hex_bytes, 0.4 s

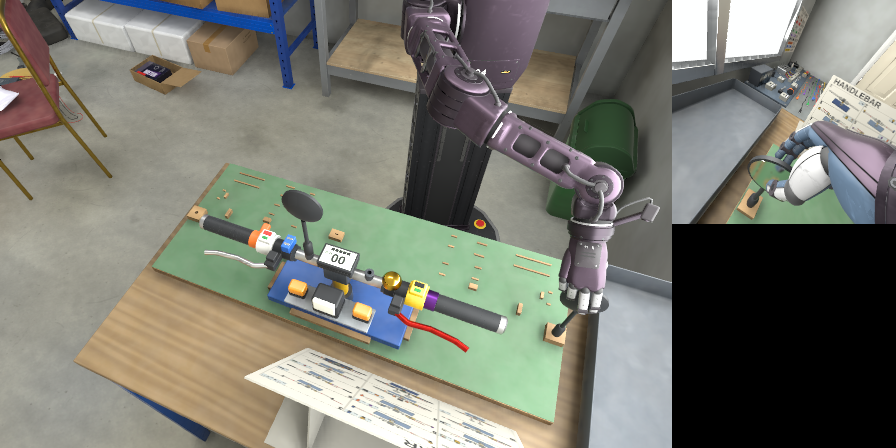R 397 695 342, 24 97 -10, -38 0 -92, 25, tips 12 21 105, 20 58 105, 5 58 105, -8 34 56, -18 32 50. Base. Camera 1725, -4 80 59, 100 5 0

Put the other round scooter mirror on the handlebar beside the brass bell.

7FF80380F800800800E548018248018007C48018007C4801800800800800800800800800800
